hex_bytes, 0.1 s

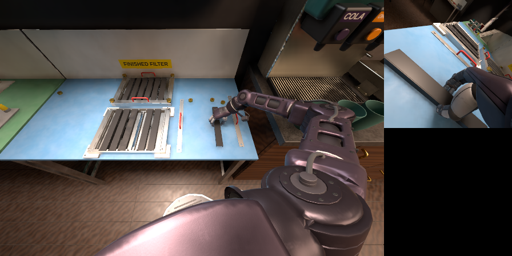R 134 559 401, -1 100 0, -100 -1 0, 27, tips 13 19 104, 19 59 105, 5 59 105, -8 34 51, -18 33 46. Base. Head -20 56. Camera 574, 0 83 56, 100 0 0

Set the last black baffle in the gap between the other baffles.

80080379A800800800D768008008008008008008008008008027FF7EE800800800800800800800800
